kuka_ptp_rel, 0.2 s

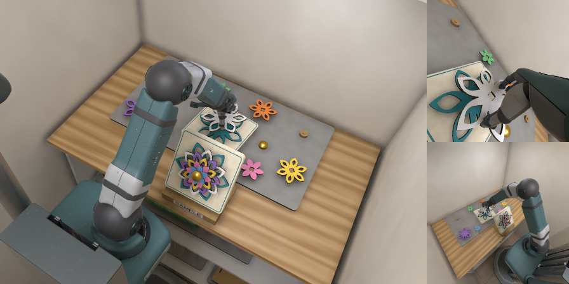R joints 0 33 110 0 -13, 625 12 103, 0 -14 -99, 98 19 -3, 50, tips 15 1 125, 15 88 126, 7 44 63. Torso joints 690. Base. Camera -218 -365 1209, 53 26 -81, 52 -85 7

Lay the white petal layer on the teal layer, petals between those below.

PTP_REL {A1 -0.55, A2 0.08, A3 0.70, A4 -0.78, A5 -0.10}
GRIP(35.0)
